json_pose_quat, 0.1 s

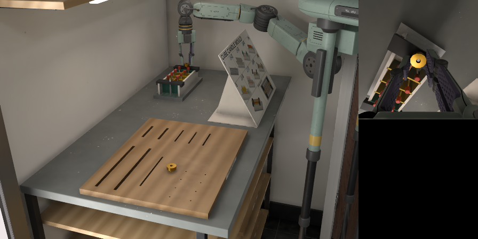R 778 280 103, 0 0 -100, -37 -93 0, 28. Base. Camera -839 1322 690, 77 -47 -42, -53 -84 -3
{"arm": {"position": [0.778, 0.280, 0.103], "rotation": [0.000, 0.983, -0.186, -0.001], "gripper": 0.028}, "base": [0.000, 0.000, 0.000]}

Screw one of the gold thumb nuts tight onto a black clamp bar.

{"arm": {"rotation": [0.000, 0.908, -0.418, -0.001], "gripper": 0.000}}
